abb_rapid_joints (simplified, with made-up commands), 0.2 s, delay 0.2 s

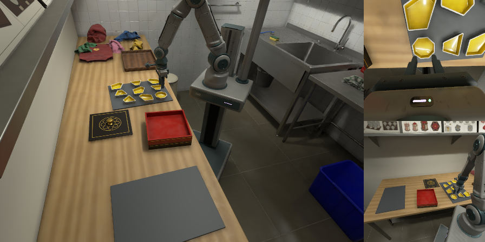R joints 50 23 -17 135 16 24 -37, 207 -315 107, -1 1 -100, -69 -73 0, 38. Torso joints 602. Base. Camera 1237 286 802, -71 -30 -64, -44 90 6
MoveAbsJ [50.0,23.4,-16.7,134.9,15.9,23.9,-36.6], v10, fine, tool0;
g_MoveTo 37.9;
Set_torso [602.2];
Set_base [0.0,0.0,0.0];

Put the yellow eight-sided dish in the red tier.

MoveAbsJ [54.2,30.9,-11.4,134.2,20.0,16.7,-39.8], v150, fine, tool0;
Set_base [-0.1,0.0,0.0];
